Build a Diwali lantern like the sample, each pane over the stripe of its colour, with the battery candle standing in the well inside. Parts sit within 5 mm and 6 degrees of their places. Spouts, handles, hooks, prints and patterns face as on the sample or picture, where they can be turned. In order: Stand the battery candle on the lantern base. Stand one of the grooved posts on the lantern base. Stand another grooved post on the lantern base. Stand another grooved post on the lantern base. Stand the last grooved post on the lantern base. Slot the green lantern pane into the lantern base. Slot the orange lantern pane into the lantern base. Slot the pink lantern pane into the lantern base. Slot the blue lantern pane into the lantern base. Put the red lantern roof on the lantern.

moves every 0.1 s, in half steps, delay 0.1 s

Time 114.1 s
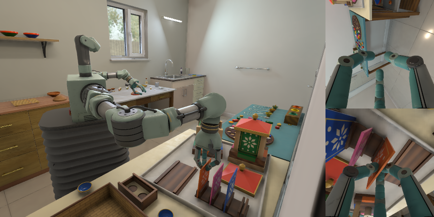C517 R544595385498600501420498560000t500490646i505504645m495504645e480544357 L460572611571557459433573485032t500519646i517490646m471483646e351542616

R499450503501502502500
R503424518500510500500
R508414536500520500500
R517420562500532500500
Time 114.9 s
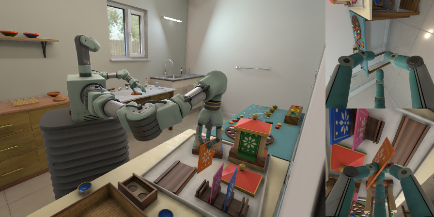C517 R549577400498600501440498580000t500490646i505504645m495504645e492542367 L461572611571557459433573485032t500519646i517490646m471483646e351542616

R527448597499552498500e557462565
R527448597499552498500e555458568
R527450597499550498500e551454570
R528450599499550498500e552450578
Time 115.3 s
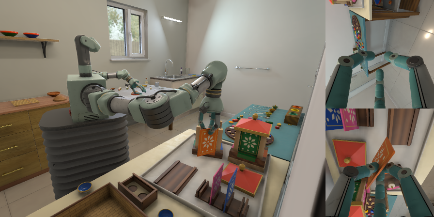C517 R553569416499600501464499593000t500490646i505504645m495504645e501536377 L460572611571557459433573485032t500519646i517490646m471483646e350543616

R530450598499550498500e547444580
R530450598499552498500e544446586
R529450596499552498500e539446588
R527448597499552498500e537444595
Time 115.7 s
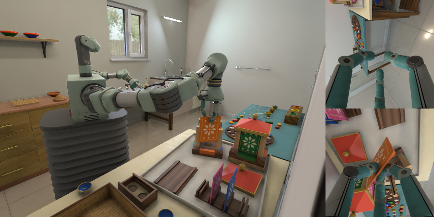C517 R559562431499600500491500600000t500490646i505504645m495504645e508527390 L460572611571557459433573485032t500519646i517490646m471483646e350543616

R527450595499550498500e532444597
R528452592499550498500e526446600
R525458587499546498500
R520476570499538498500
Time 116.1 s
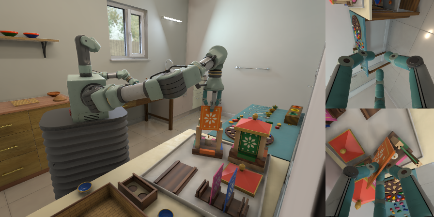C517 R563554446500600500519501598000t500490646i505504645m495504645e512518404 L460572611571557459433573485032t500519646i517490646m471483646e350543616

R514494548500526500500
R506504526500516500500
hold
hold
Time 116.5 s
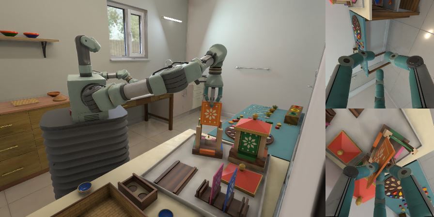C517 R565554453500600499531501595000t500490646i505504645m495504645e514518411 L460572611571557458433573485032t500519646i517490646m471483646e350543616

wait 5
R498498496
R498498494
hold
R498498496
